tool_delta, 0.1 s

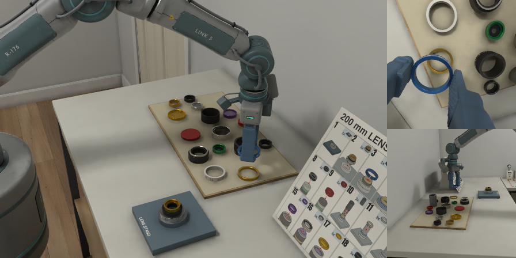R 142 657 982, 3 99 11, 21 -11 97, 54. Base. Camera 757, 0 53 85, 100 0 0

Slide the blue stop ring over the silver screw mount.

R537452483501501500487 B500500500
